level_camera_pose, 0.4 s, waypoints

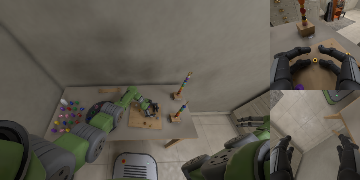R 646 592 156, 0 100 0, -83 0 56, 126, tips 18 -74 147, 18 74 147, -18 74 147, -18 -74 147. L 159 783 335, 72 53 -45, -53 0 -85, 20, tips 18 18 131, 18 -18 130, -18 -18 130, -18 18 131. Base. Camera 812, 0 81 58, 100 0 0
R661648289500600500417500556126t500500500i500500500m500500500r500500500 L540696334572553455447500415020t500500500i500500500m500500500r500500500 B500500500

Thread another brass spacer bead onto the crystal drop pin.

L540696334572553455447501415010t500494500i500505500m500505500r500495500
